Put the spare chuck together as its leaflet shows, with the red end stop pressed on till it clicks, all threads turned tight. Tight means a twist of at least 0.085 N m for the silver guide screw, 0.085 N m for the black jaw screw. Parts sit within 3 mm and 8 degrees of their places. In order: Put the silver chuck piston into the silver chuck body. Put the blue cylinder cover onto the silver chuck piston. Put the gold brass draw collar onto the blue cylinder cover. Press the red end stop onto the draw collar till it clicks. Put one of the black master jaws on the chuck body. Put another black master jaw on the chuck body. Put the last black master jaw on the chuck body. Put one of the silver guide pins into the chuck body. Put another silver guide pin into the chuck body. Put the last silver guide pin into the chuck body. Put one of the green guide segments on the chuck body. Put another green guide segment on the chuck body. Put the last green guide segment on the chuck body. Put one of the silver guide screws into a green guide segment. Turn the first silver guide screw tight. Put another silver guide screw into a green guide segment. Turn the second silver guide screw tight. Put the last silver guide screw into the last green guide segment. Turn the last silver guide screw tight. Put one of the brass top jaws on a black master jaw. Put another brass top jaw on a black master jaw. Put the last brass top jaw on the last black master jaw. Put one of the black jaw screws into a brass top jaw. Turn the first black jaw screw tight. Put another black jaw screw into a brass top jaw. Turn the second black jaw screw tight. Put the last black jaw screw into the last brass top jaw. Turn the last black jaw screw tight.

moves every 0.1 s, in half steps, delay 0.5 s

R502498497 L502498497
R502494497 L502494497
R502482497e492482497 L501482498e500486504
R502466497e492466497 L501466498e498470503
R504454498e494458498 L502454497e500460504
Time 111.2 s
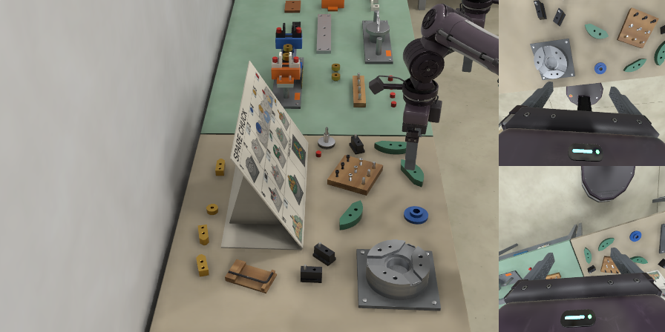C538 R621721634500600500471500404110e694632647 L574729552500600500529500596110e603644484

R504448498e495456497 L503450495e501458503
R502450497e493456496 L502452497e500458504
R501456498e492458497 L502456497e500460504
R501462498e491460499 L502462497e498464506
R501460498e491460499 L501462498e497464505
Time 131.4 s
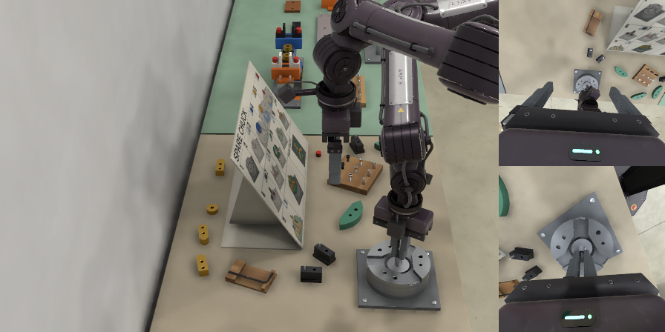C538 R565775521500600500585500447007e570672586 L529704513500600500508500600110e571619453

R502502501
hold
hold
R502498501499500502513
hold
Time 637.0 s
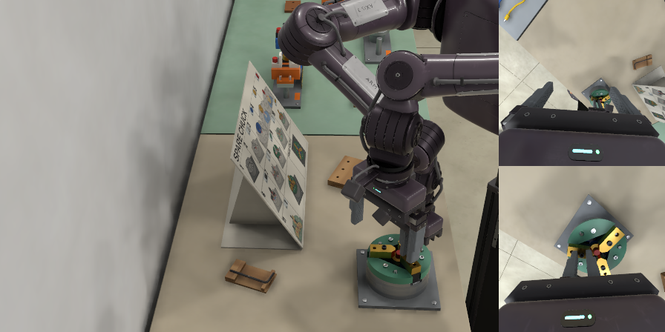C538 R568768513500600500425500566015e521650543 L544704460500600500437500578110e616620447

R501500503498394499500e499500502
R501498503500396500500e499498502
R502498501500396500500e499504502
R502498501500394500500e504498498
R501498503500394500500e499500502
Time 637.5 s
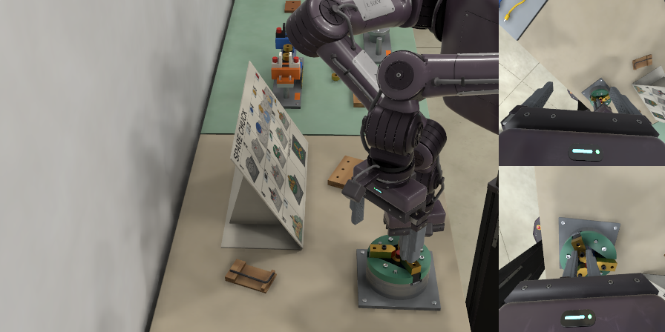C538 R568768513500600501402500480015e523646541 L544704460500600500437500578110e616620447

R501498503500394500500
R501500503500402500485
R502500501500438500500
R502498501500478500500
hold
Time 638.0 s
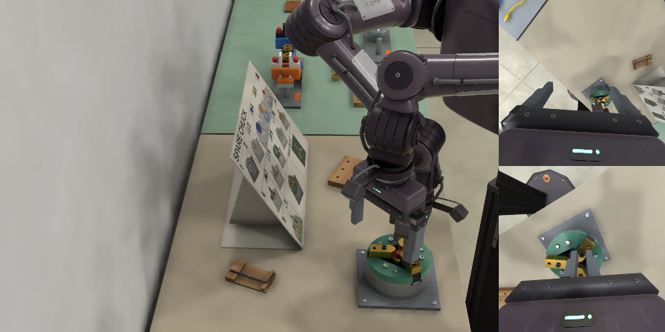C538 R568768513500600500475500403015e524645540 L544704460500600500437500578110e616620447

hold
hold
hold
hold
hold
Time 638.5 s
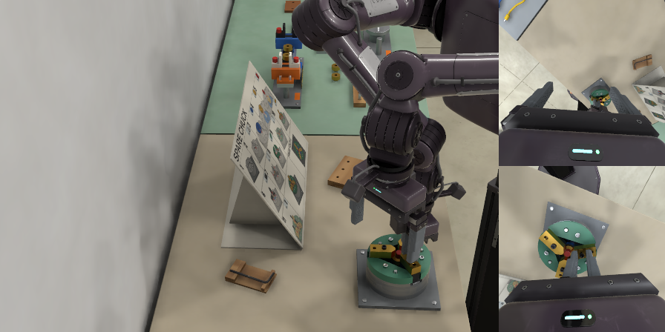C538 R568768513500600500533500406008e526642539 L544704460500600500437500578110e616620447

hold
R499500502
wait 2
R499500502499544502500
R499500502499590502500
R501500503500604500500
R501500503500604500500
R501500503500604500500
R501500503500604500500
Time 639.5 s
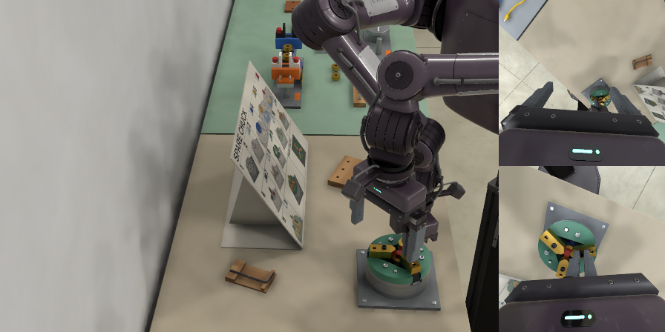C538 R568768513500600500528500404008e525643539 L544704460500600500437500578110e616620447

R502500501499606502500
R502500501499606502500
R502500501498604499500
R502500501498604499500
R502500501500604500500e494528513
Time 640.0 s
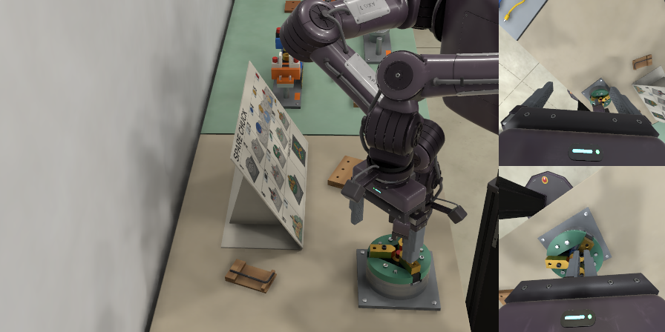C538 R568768513500600500435500424008e519653545 L544704460500600500437500578110e616620447

R502500501500606500500
R502500501499604502500
R502500501499604502500
R502500501500604500500e494524513
R502500501500606500500
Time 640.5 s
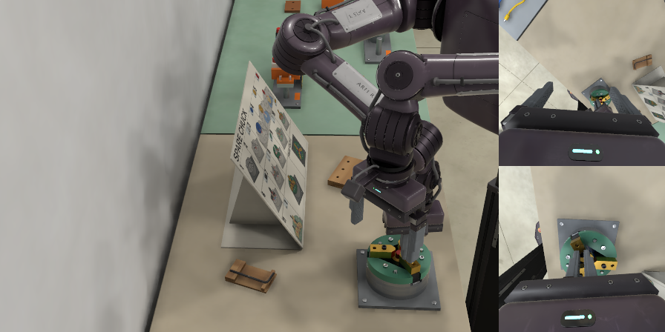C538 R568768513500600500401500516008e516662550 L544704460500600500437500578110e616619447

R502500501500606500500e499520509
R502500501500604500500e498500503
R502500501500604500500
R502500501499604502500e499504502
R502500501499606502500e498496499
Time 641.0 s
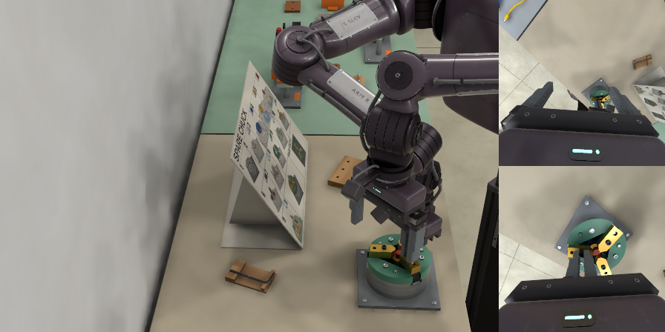C538 R568768513500600500462500592008e514670553 L544704460500600500437500578110e616620447

R502500501500606500500e499502502
R502500501500604500500e497496501
R500500500498604499500e498498503
R500500500500606500500e499500502
R500500500500598500510e499500502
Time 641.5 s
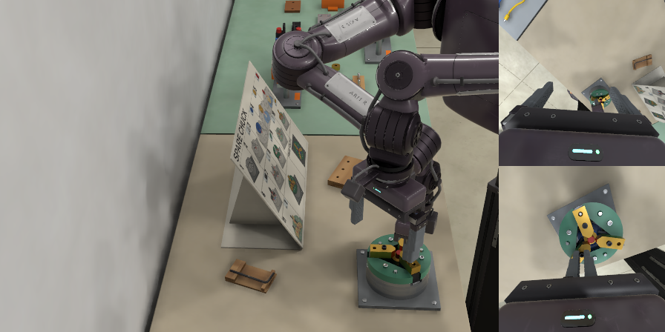C538 R568768514500600500549500587008e514671554 L544704460500600500437500578110e616620447

R500500500499562502507
R502500501499524502500
hold
R501500503500492500500
R501500503500454500500
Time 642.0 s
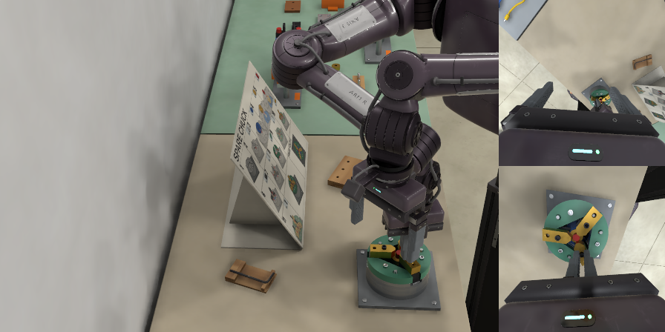C538 R568768514500600501600500494008e514671554 L544704460500600500437500578110e616619447

R503500502500416500500e503476488
R503498502500398500500
R502498501500396500500
R502498501500396500500e503470488
R501498503500396500500
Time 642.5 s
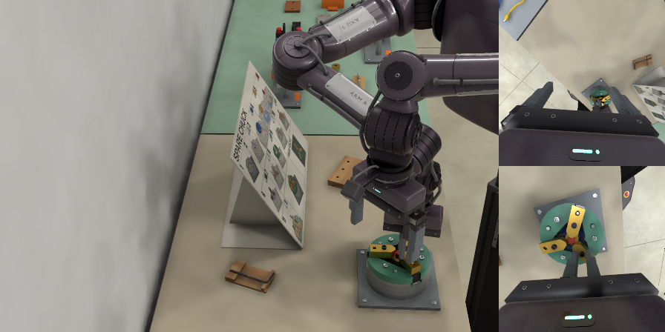C538 R568768513499600500598501482015e514671554 L544704460500600500437500578110e616620447

R501498503500396500500e507466485 Le494502501
R502498501500396500500
R503498502500396500500
R502498501500396500500e514468483
R502500501500396500500
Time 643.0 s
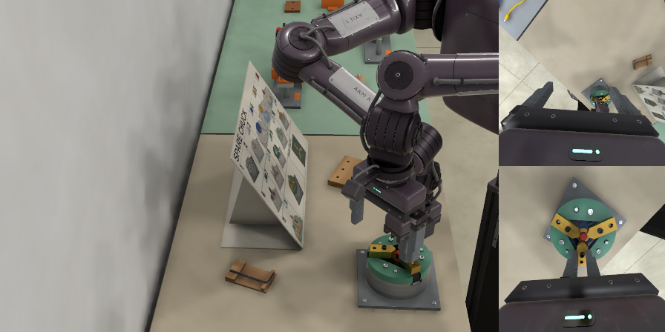C538 R568768513500600500577500564015e515664551 L544704460500600500437500578110e616620447

R502498501500396500500
R501498503500396500500e514466485
R501498503500396500500
R502498501500396500500
R501500503500396500500e504490498
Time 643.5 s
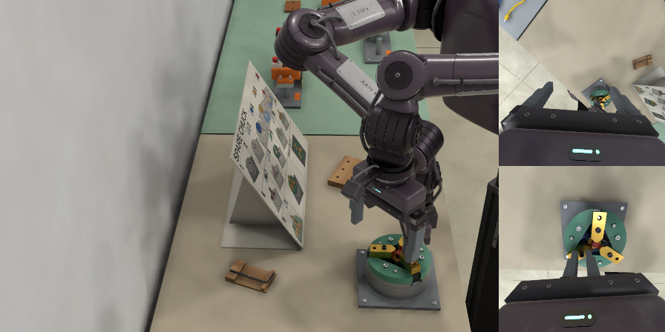C538 R568768513500600500477500597015e519654545 L544704460500600500437500578110e616620447

R501500503500398500500e494504506
R501498503500396500500e499502502
R501498503500396500500e500498500
R502498501500396500500e500496500
R502498501500396500500e500498500
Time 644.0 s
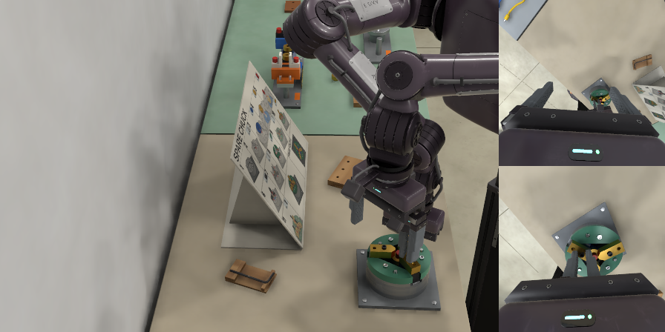C538 R568768513500600500405499532015e523647541 L544704460500600500437500578110e616620447

R502500501500396500500e500496500
R502500501500396500500e495504504
R501498503500396500500
R501498503500396500500e499498502
R502498501500404500485
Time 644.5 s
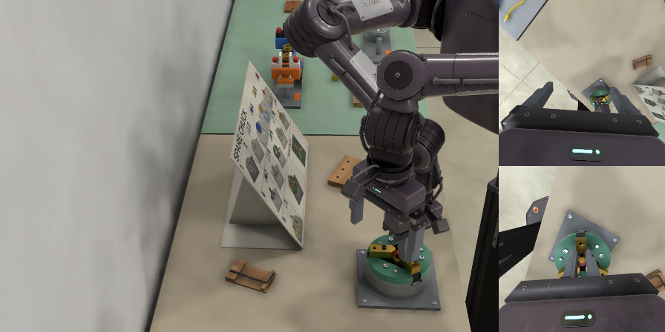C538 R568768513500600500422500437015e523646541 L544704460500600500437500578110e616619447

R501500503500440500500
R501500503500476500500
hold
hold
hold
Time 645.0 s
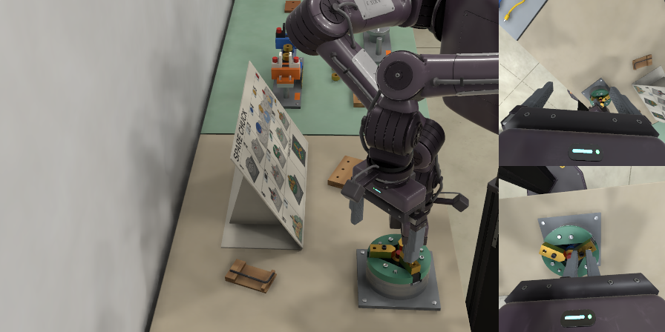C538 R568768513500600500510500401015e524645540 L544704460500600500437500578110e616620447

hold
R502498501500546500500
R502498501500590500500
R501498503500604500500
R501498503497604501500
R502498501497604501500
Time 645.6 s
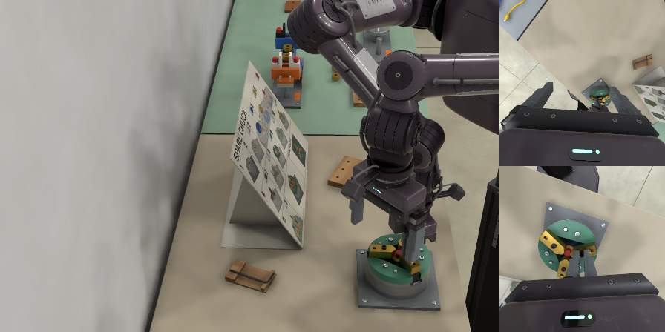C538 R568768513500600500529500404008e524644540 L544704460500600500437500578110e616620447

R502498501500604500500
R502498501500604500500
R502498501500604500500
R502498501500604500500
R502498501499604502500
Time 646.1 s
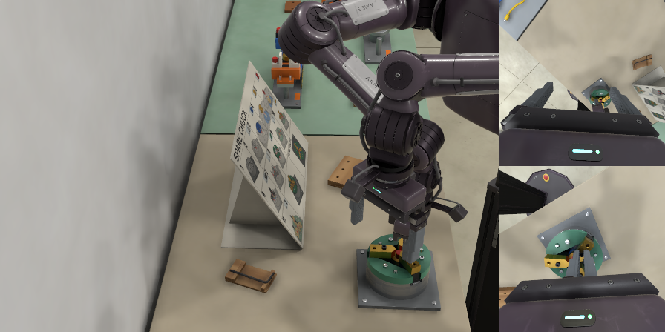C538 R568768513500600500439500421008e519653545 L544704460500600500437500578110e616620447

R501500503499604502500e491522513
R501500503500604500500
R501498503500604500500
R499500502499606502500
R500500500499604502500
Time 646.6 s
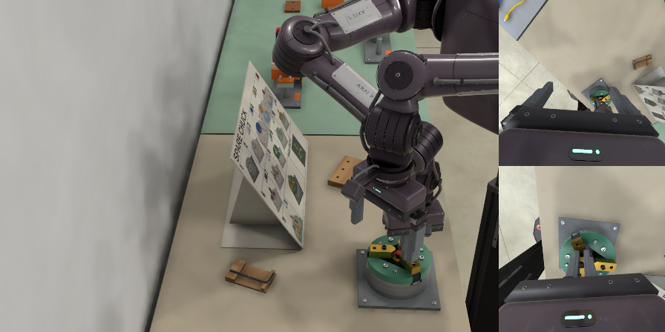C538 R568768513500600500400500500008e516661549 L544704460500600500437500578110e616620447

R500500500500604500500e500518507
R500500500500604500500e501498498
R501500503500604500500
R501500503499604502500e502496497
R501500503499606502500e500492496
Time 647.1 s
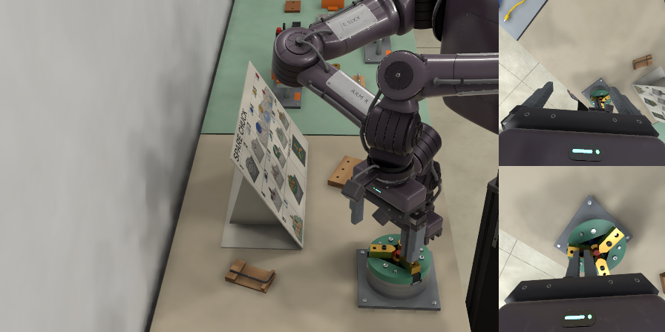C538 R568768514500600500456500590008e514671554 L544704460500600500437500578110e616620447

R501500503500606500500e502496497
R501500503500604500500e500500500
R501500503500604500500
R501500503500604500500e500500500
R501500503500604500500e499492497
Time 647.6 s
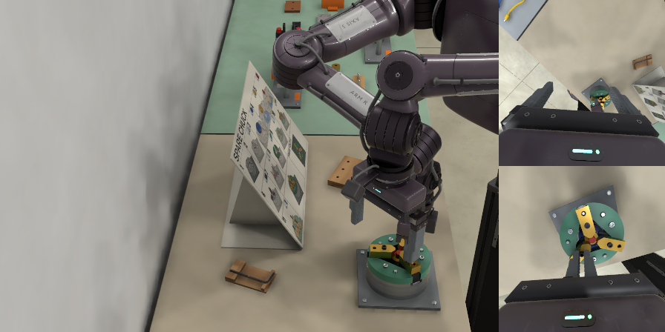C538 R568768513500600500543500590008e514671554 L544704460500600500437500578110e616620447

R502500504500598500510
R502500504500562500507
R502500501500524500500
hold
R503500502500492500500
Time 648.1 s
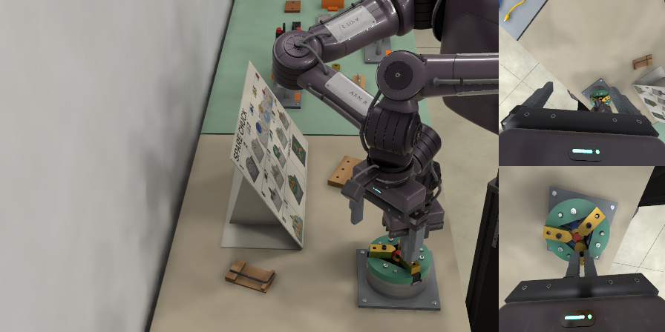C538 R568768513500600500599500511008e514671554 L544704460500600500437500578110e616620447

R503500502500454500500
R502498501500416500500e502478489
R502498501500400500500
R501498503500396500500e503470488
R502498501500396500500
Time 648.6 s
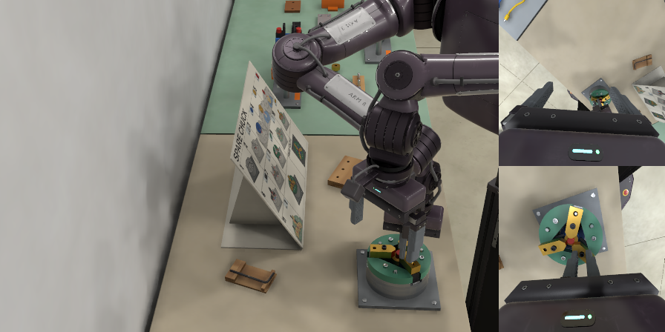C538 R568768514500600500597500475015e514673555 L544704460500600500437500578110e616620447

R502498501500396500500
R501500503500396500500e506472487
R501498503500396500500
R502498501500396500500e508468484
R503498502500396500500
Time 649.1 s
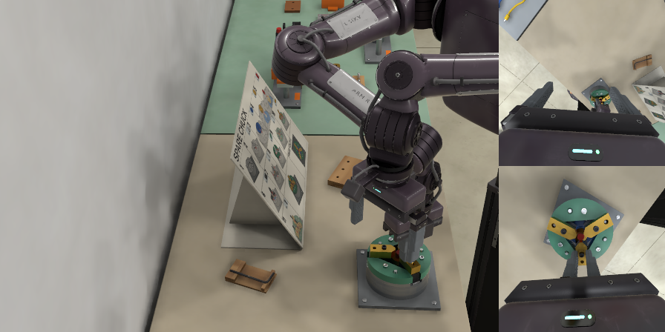C538 R568768513500600500579500562015e515666551 L544704460500600500437500578110e616619447

R502498501500396500500
R502498501500396500500e512466484
R501500503500396500500
R501500503500396500500
R501500503500398500500e518466483
